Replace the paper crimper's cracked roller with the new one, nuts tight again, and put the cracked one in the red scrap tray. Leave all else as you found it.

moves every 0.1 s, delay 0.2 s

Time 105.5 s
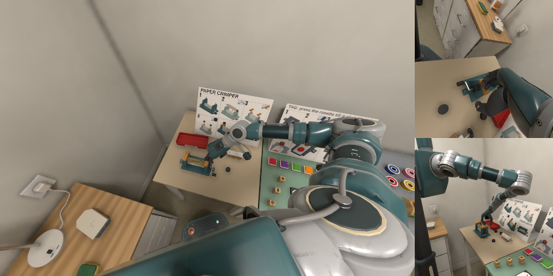C558 R511664323502599510407506462038t515521624i524573625m506573625r490540566l478539560e599580299 E483557

R481504501504530505500e498538475
R487508501504522503500e495529483
R492507501503512502500
hold
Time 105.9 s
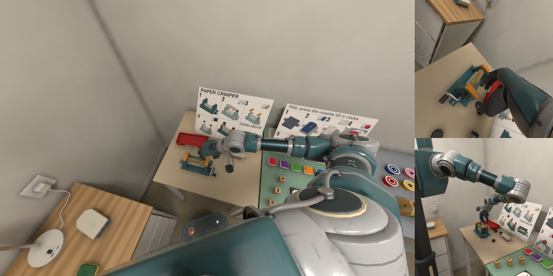C558 R502663325502599515401499516038t515521624i524573625m506573625r490540566l478539560e599591292 E483557

hold
hold
hold
hold
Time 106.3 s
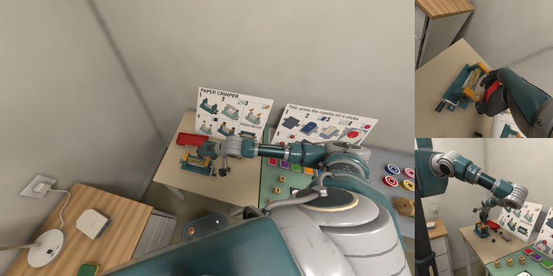C558 R500665326502598517404497527038t515521624i524573625m506573625r490540566l478539560e598595289 E483557

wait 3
R500500499
hold
hold
R500501499t500499500
R500508499t500501500m500499500
R500516499500500499500t501506500i500497500m500497500r500500498l501501499
R499520499t500504500i500495500m500496500r500501500l501500500
R499518499t500503500m500495500r500500501
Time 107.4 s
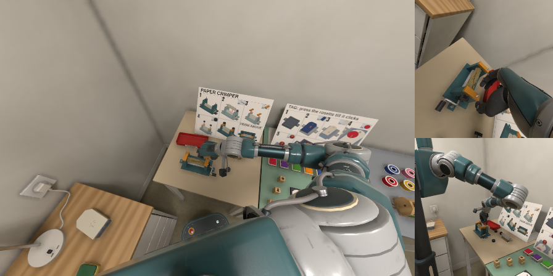C558 R500666326502598518404497527038t515520624i524573625m506573625r490540566l478539560e598595289 E483557

R499511499t500503500i500495500m500495500r500500501
Ri500496500m500495500
Rt500503500i500495500m500495500
Rt500503500i500495500m500495500
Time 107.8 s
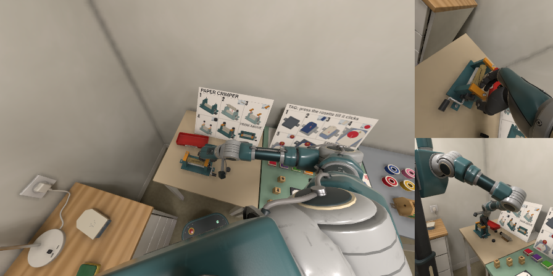C558 R500673326503598517404498526027t515525624i524568625m506567625r490540566l479539560e596599288 E483557

Rt500503500i500495500m500495500
Rt500503500i500495500m500499500
Rt500503500i499500500m500501500
Rt500504501i500501500
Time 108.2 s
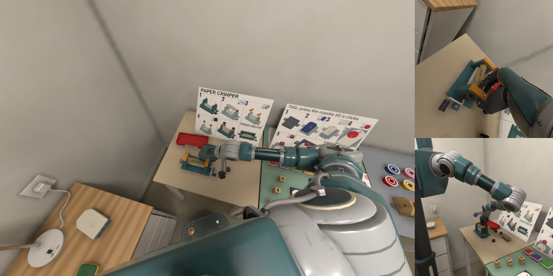C558 R500673326503598517404498526018t515529624i524562626m506562626r490540566l479539560e596599289 E483557

Rt500503499i499496499m500496499
Rt500509497i499491497m500493497r500500497l500500498
Rt501514494i498489496m499490496l500500497
Rt501515495i499490497r500500497
